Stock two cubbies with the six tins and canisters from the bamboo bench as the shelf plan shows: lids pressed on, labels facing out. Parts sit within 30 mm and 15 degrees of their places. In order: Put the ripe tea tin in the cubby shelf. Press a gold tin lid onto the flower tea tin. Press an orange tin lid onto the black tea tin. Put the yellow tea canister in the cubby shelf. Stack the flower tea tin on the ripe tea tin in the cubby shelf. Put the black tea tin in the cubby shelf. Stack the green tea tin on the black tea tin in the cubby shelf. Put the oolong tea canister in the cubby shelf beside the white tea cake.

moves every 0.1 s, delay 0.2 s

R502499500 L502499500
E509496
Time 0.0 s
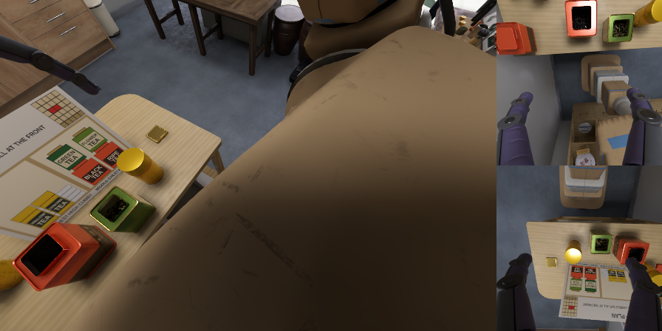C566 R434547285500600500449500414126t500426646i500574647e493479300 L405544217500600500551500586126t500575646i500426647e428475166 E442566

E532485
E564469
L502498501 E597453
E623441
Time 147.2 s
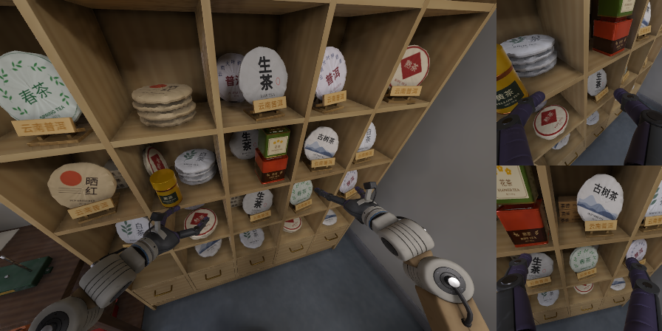C538 R585611352494536593600503506126t500425646i500574647e596614234 L456615333538534586592500460096t500556646i500444647e390605231 E500538

R541522473496507500500 L500498499
R541523473496507500500
R541523472495506500500
R541523473495506500500
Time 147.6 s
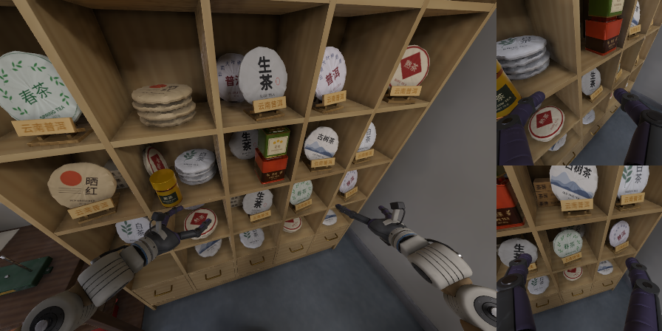C538 R603621341502541591600503496126t500425646i500574647e601610221 L457615333541534585590500457096t500556646i500444647e389604232 E500538

R541522473496506499500
R540522473496506500500
R541523472495507500500
R540522473495507500500
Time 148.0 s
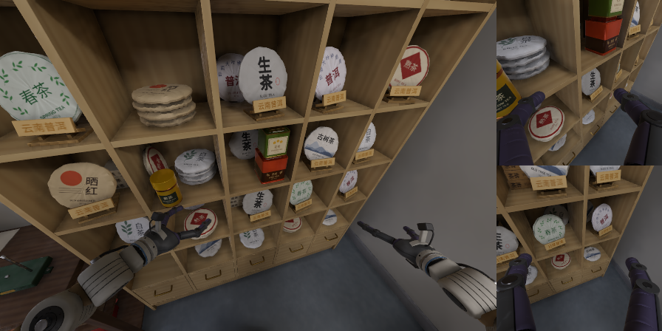C538 R623633328510548587599503487126t500425646i500574647e605606212 L457615333541534585590500457096t500556646i500444647e389604232 E500538

R540522473496506499500
R540522473496506499500e508491491
R537520475496506500500
R531517479496505500500
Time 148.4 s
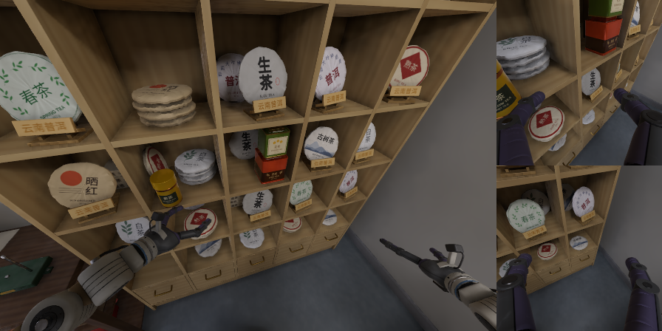C538 R639643318517553583598502479126t500425646i500574647e607602207 L457615333541534585590500457096t500556646i500444647e389604233 E500538

R524512484497504500500
R515508489498503500500
R507503494
R502499497
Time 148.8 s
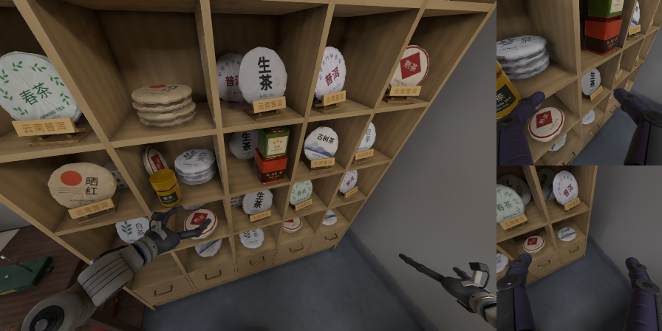C538 R652650310522557579596501472126t500425646i500574647e610600206 L457615333541534585590500457096t500556646i500444647e389604233 E500538

hold
hold
hold
hold
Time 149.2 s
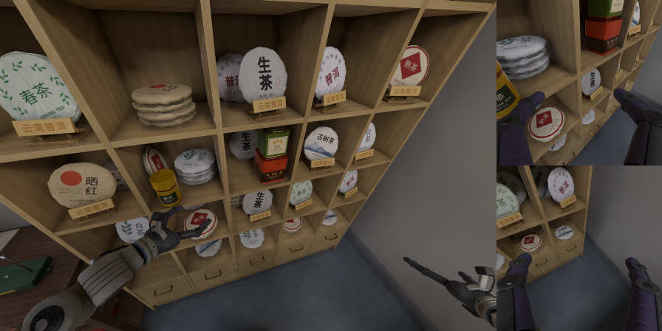C538 R653650309523557579596501471126t500425646i500574647e610600206 L457615333541534585590500457096t500556646i500444647e389604233 E500538

R498499500 L499499499
hold
R498498500
hold
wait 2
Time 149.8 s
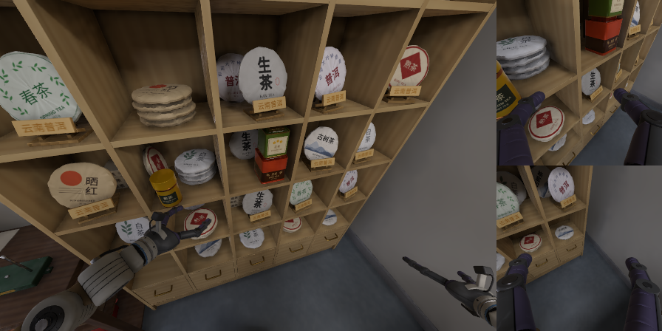C538 R653651310523557579596501471126t500425646i500574647e610601206 L457615333541534585590500457096t500556646i500444647e389604233 E500538

B501499498
B505497491
L499499500 B509494482
B514490472
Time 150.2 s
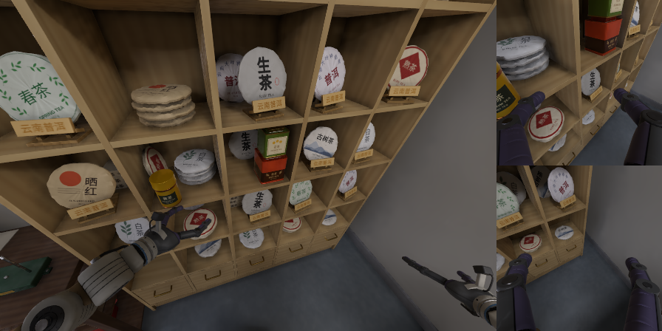C538 R653650310523557579596501471126t500425646i500574647e610601207 L457615334541534585590500457096t500556646i500444647e389604233 E500538

B519486462
B523482454
B527479445
B530476438
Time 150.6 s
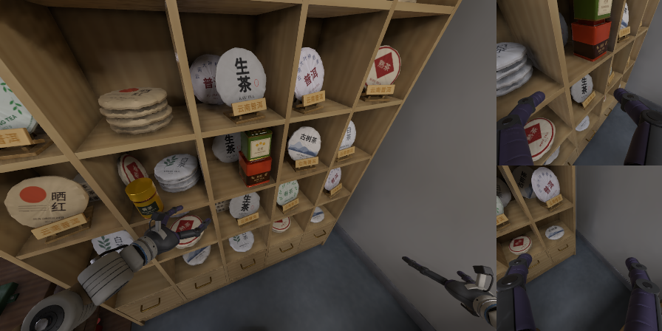C538 R653650310523557579596501471126t500425646i500574647e610601207 L457615334541534585590500457096t500556646i500444647e388604229 E500538

B533474432
B535472428
B536470424
B538469421
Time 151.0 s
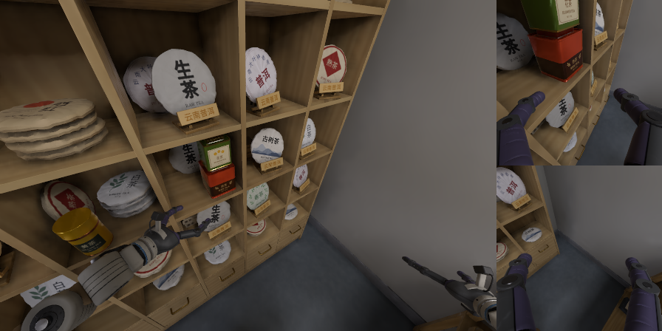C538 R653650310523557579596501471126t500425646i500574647e610601206 L457615334541534585590500457096t500556646i500444647e389604233 E500538

B539468419
B538468419
B538469421
B537471424
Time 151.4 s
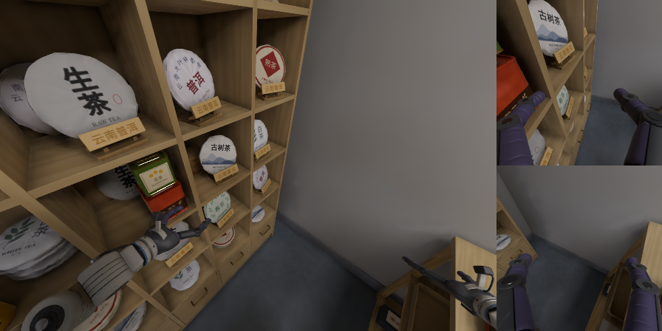C538 R653650309523557579596501471126t500425646i500574647e610600206 L457615333541534585590500457096t500556646i500444647e389604232 E500538

B535472427
B532474433
B530476439
B527479446
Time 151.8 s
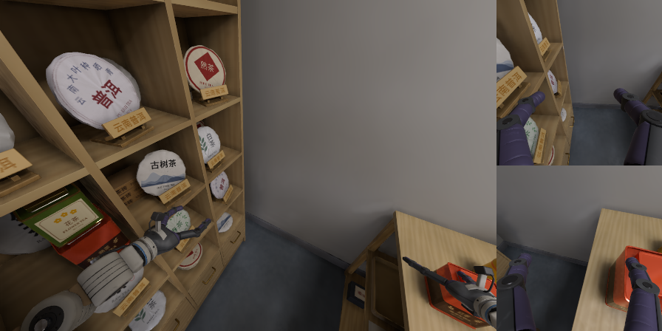C538 R653651309523557579596501472126t500425646i500574647e609600206 L457615333541535585590500457096t500556646i500444647e388604228 E500538

B523482453
B518486462
B514490471
B510493480
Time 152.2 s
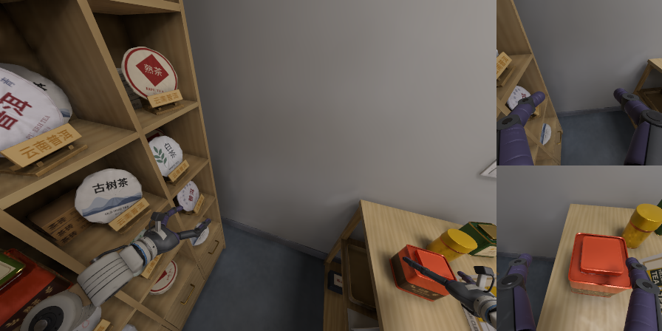C538 R652651309523557579596501472126t500425646i500574647e609600206 L456615333541534585590500457096t500556646i500444647e388604229 E500538

B505496491
hold
hold
hold
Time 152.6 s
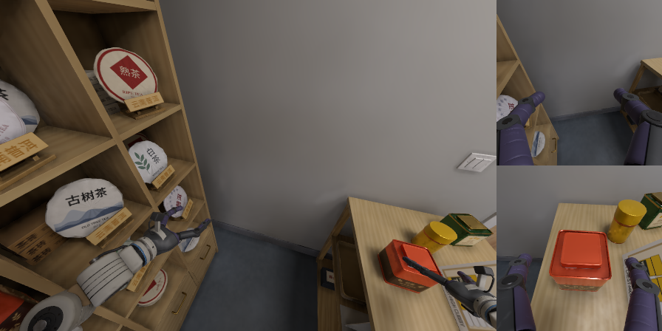C538 R653650309523557579596501471126t500425646i500574647e609600206 L456615333541534585590500457096t500556646i500444647e388604232 E500538

hold
R501501503
R502504505
R504507510500501500500
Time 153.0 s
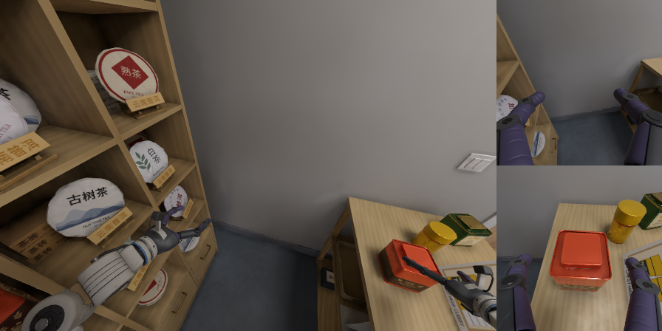C538 R653651311523557579596501471126t500425646i500574647e610601207 L457615334541534585590500457096t500556646i500444647e389604233 E500538

R505511515
R506515518500501499500
R506517517
R505517514499501500500
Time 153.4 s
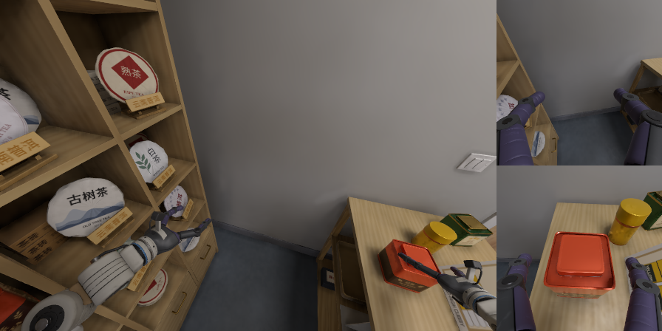C538 R656657317524557579596500470126t500425646i500574647e611603214 L457615333541534585590500457096t500556646i500444647e389604233 E500538

R503517509
R501516504
R500514500
R499510499
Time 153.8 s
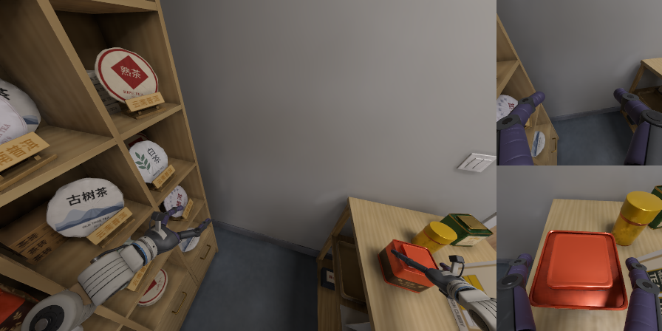C538 R657665321525558578595500470126t500425646i500574647e611605222 L457615333541534585590500457096t500556646i500444647e389604232 E500538

R499507499
R499503498
R499500499
R499499499
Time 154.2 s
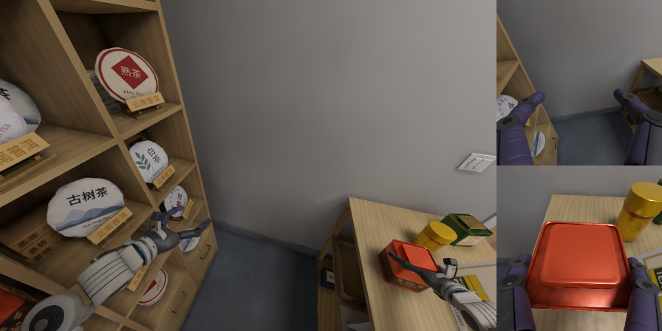C538 R657669321525558578595500470126t500425646i500574647e610606224 L457615333541534585590500457096t500556646i500444647e389604232 E500538

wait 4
R500498498i500500499
hold
hold
hold
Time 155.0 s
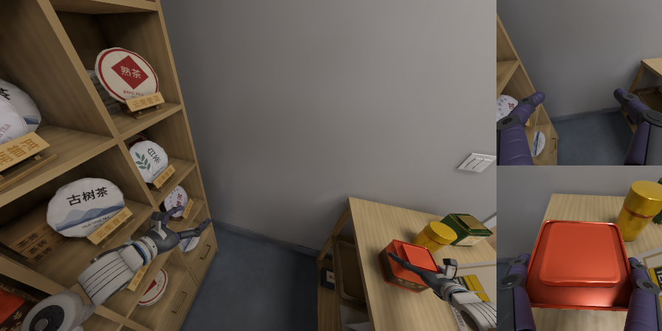C538 R658669321525558578595500470126t500425646i500574646e610606224 L457615333541534585590500457096t500556646i500444647e389604233 E500538

hold
Rt500505500i500494501
hold
Rt500505500i500494500
Rt500504500i500495500
Rt500504500i500496500
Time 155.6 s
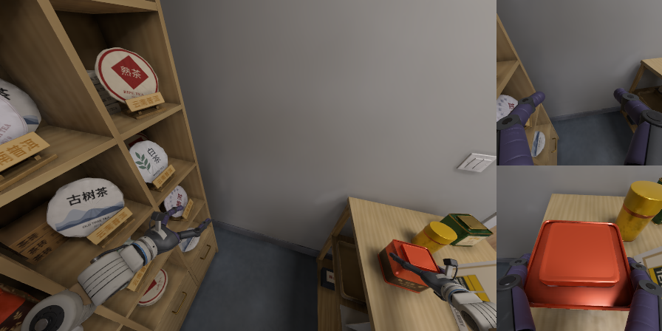C538 R658669321525558578595500470119t500431646i500567647e610606224 L457615333541534585590500457096t500556646i500444647e389604233 E500538

Rt500501500i500499500
Rt500509503i500483503
Rt500521504i500465503
Rt500531504i500451500
hold
R499498499t500531502i500451498
R499495499
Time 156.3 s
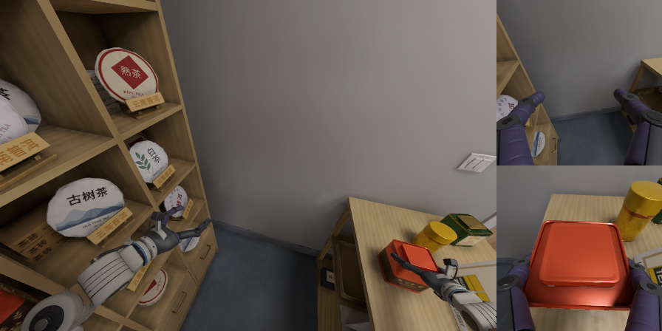C538 R658669321525558578595500469114t500434647i500565647e610606224 L457615333541534585590500457096t500556646i500444647e389604233 E500538

R499489499
R500480499
R497471500
R493464501
R486463503501498500500e504494488
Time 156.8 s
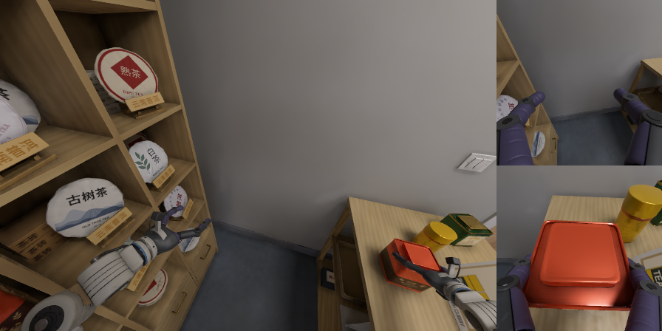C538 R657663321525558578595500469114t500435647i500565647e610605221 L457615333541534585590500457096t500556646i500444647e389604232 E500538

R477465507501497500500e503495490
R468470511501496499500
R459474514500494500500
R453477516500493500500
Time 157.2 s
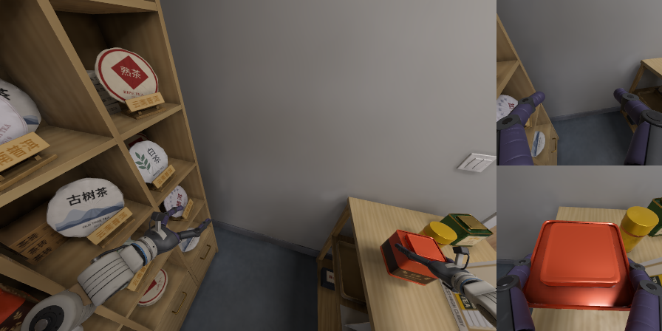C538 R650649323523558578596500472114t500435647i500565647e611604217 L457615333541534585590500457096t500556646i500444647e389604233 E500538

R451478517501494500500
R451478517501494500500
R451477516500493500500
R452478516500493500500
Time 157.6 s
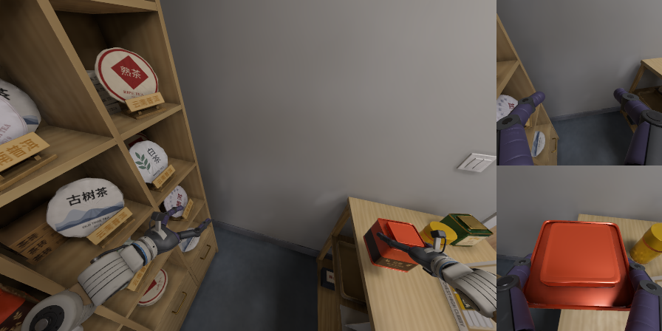C538 R630640330516558580598500480114t500435647i500565647e607607219 L457615333541534585590500457096t500556646i500444647e389604232 E500538

R452479516501493500500e497505518
R451478517501494501500
R451478516500494501500
R452478516500493500500
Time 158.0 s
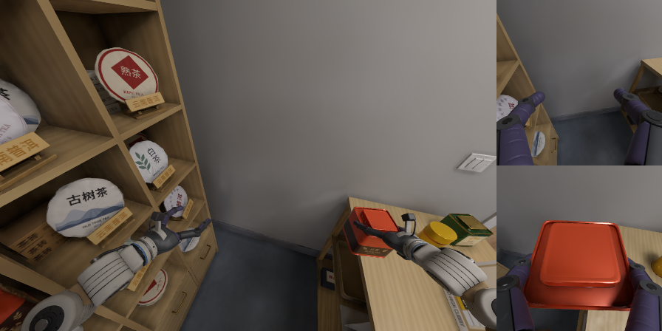C538 R609631338509558581599499490114t500435647i500565647e605609227 L457615333541534585590500457096t500556646i500444647e389604232 E500538

R452479516500493500500
R451479516501493500500
R451478517501493500500
R451478517500493500500
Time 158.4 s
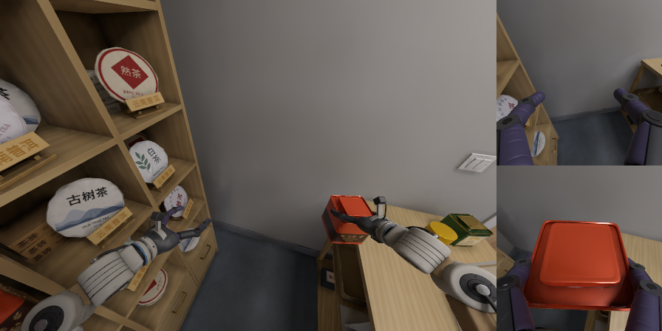C538 R588623345501558582600499499114t500435647i500565647e600612239 L457615333541534585590500457096t500556646i500444647e389604232 E500538

R451479516500493501500
R452479516500494501500
R453479516500494500500
R456480514500494500500
